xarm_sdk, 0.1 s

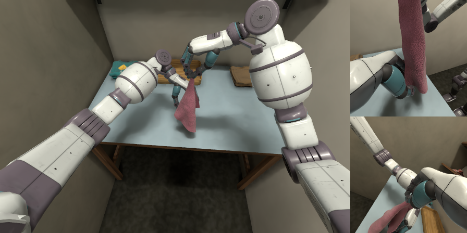R 613 -21 1178, 2 26 -97, 9 96 26, 0, tips 22 54 150, 30 68 152, 6 68 152. L 661 -1 942, -47 -6 -88, 4 100 -9, 39, tips 22 -28 153, 30 -87 155, 6 -88 155. Base. Camera 124 6 1528, 63 5 -78, 8 -100 0
right.set_servo_cartesian([612.8, -21.4, 1177.6, 165.1, 0.1, 174.8])
right.set_gripper_position(0)
right.move_thumb(22.3, 54.4, 150.1)
right.move_index(29.6, 67.8, 152.5)
right.move_middle(5.9, 67.7, 152.5)
left.set_servo_cartesian([660.6, -0.8, 942.3, -174.3, -28.0, 174.8])
left.set_gripper_position(276)
left.move_thumb(21.5, -28.5, 152.9)
left.move_index(29.7, -87.5, 154.7)
left.move_middle(6.0, -87.6, 154.6)
base.move(0.0, 0.0, 0.0)

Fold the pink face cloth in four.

right.set_servo_cartesian([612.8, -21.5, 1177.7, 165.1, 0.1, 174.8])
right.move_thumb(23.4, 64.7, 145.5)
right.move_index(29.7, 60.5, 149.5)
right.move_middle(6.5, 64.8, 151.6)
left.set_gripper_position(279)
left.move_thumb(21.5, -29.2, 152.7)
left.move_index(29.6, -88.0, 154.7)
left.move_middle(5.9, -87.5, 154.1)
base.move(0.1, 0.0, 0.0)
